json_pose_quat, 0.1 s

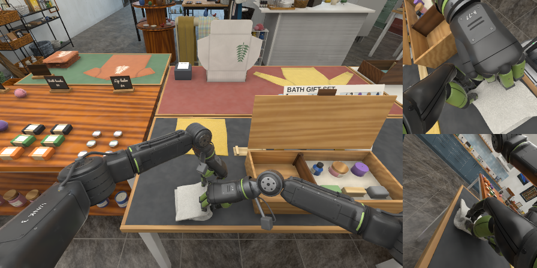R 387 -28 45, 8 32 -94, 0 95 32, 0, tips 16 43 122, 23 61 124, 6 56 125, -10 43 56, -22 42 51. L 474 -29 44, -8 32 -94, 0 95 32, 2, tips 17 -28 124, 24 -46 124, 6 -44 123, -10 -43 55, -22 -42 51. Base. Head 0 43. Camera 107 -2 639, 73 0 -68, 0 -100 0
{"right": {"position": [0.387, -0.028, 0.045], "rotation": [0.040, 0.007, 0.986, 0.164], "gripper": 0.000, "thumb": [0.016, 0.043, 0.122], "index": [0.023, 0.061, 0.124], "middle": [0.006, 0.056, 0.125], "ring": [-0.010, 0.043, 0.056], "little": [-0.022, 0.042, 0.051]}, "left": {"position": [0.474, -0.029, 0.044], "rotation": [0.040, 0.008, -0.986, -0.161], "gripper": 0.002, "thumb": [0.017, -0.028, 0.124], "index": [0.024, -0.046, 0.124], "middle": [0.006, -0.044, 0.123], "ring": [-0.010, -0.043, 0.055], "little": [-0.022, -0.042, 0.051]}, "base": [0.000, 0.000, 0.000], "head": [0.000, 0.750]}

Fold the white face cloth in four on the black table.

{"right": {"position": [0.385, -0.051, 0.037], "rotation": [0.039, 0.007, 0.985, 0.170], "thumb": [0.020, 0.073, 0.106], "index": [0.021, 0.048, 0.119], "middle": [0.005, 0.038, 0.115], "ring": [-0.010, 0.044, 0.056], "little": [-0.021, 0.042, 0.051]}, "left": {"position": [0.475, -0.051, 0.036], "rotation": [0.036, 0.009, -0.985, -0.170], "gripper": 0.000, "thumb": [0.019, -0.065, 0.108], "index": [0.017, -0.030, 0.116], "middle": [0.004, -0.030, 0.114], "ring": [-0.010, -0.044, 0.055]}}
